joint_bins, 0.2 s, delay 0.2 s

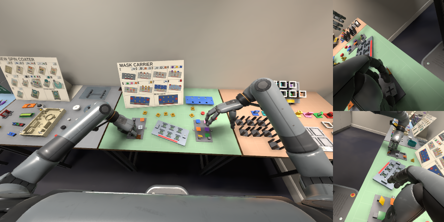R joints 12 51 -2 113 98 -101 -34, 425 -257 143, -36 5 -93, 20 98 -3, 96, tips 17 -13 122, 29 106 123, 6 107 125, -18 107 121. L joints 6 53 -19 114 85 -81 -68, 423 227 18, 0 1 -100, 16 99 1, 14, tips 18 -25 108, 26 -68 109, 6 -44 75, -13 -40 67. Torso joints 719. Base. Camera 126 2 617, 62 2 -78, 3 -100 0

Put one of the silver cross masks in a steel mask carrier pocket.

128 128 128 128 128 128 128 255 128 128 128 128 128 128 128 128 128 128 128 128 128 128 128 127 128 128 127 16 128 128 128 128 129 128 128 128 128 128 128 128 128 128 128 128
